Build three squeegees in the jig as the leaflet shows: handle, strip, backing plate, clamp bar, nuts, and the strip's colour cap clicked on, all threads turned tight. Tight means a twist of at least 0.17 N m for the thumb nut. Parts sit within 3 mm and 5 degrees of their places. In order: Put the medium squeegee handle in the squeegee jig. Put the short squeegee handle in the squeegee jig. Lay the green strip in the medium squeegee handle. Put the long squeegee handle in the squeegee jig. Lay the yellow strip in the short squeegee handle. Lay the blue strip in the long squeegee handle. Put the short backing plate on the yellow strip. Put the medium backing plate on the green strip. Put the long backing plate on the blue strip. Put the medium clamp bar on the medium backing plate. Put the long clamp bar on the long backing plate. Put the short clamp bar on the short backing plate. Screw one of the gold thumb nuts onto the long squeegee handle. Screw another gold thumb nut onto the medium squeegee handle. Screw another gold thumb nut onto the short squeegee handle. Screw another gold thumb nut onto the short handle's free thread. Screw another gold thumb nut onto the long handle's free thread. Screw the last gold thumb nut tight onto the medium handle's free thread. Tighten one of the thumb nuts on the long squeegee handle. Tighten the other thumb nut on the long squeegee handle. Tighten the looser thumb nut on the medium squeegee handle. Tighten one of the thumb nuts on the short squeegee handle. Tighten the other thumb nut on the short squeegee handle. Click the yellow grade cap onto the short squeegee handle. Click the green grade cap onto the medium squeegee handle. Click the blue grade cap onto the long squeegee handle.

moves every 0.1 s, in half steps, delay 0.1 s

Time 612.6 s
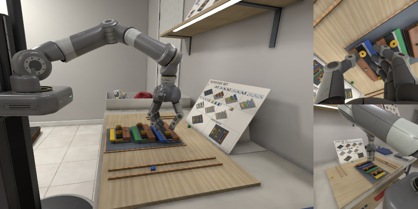C513 R510561420500600500403500524031t500471676i530526678m500526678r470526678e439459479

R487498499499396498500
R487500499500394500500
R487500499500394500500
R486500498500396500500
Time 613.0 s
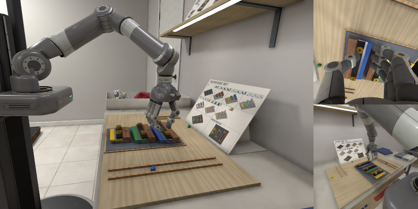C513 R507561420500600500416501446031t500471676i530526678m500526678r470526678e436446470

R484498499500396500500e487454445
R487498499500396500500e486456443
R487498499500396500500e488464449
R487500499500396500500
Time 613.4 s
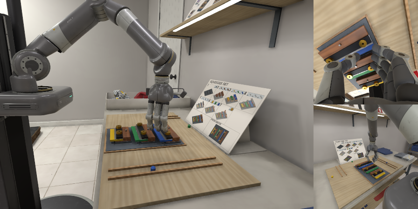C513 R505561420500600501482501402031t500471676i530526678m500526678r470526678e433436458

R487500499500394500500
R486500498500394500500
R486500498500396500500
R487500499500396500500
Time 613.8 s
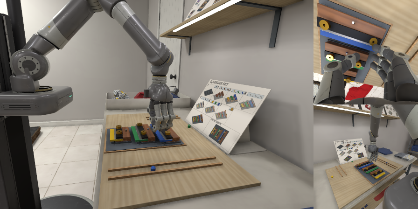C513 R502561419500600500560500420031t500471676i530526678m500526678r470526678e430429447

R487500499500396500500
R487500499500396500500
R487500499501396502500
R487500499501396502500
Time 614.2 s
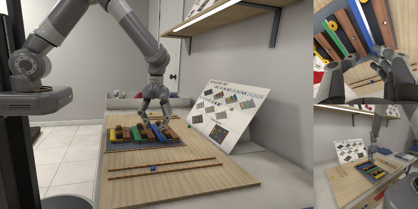C513 R499561419500600500599500488031t500471676i530526678m500526678r470526678e428426438

R487500499502396499500e489490471
R486500498500394500500
R486498501500394500500
R487500499500396500500
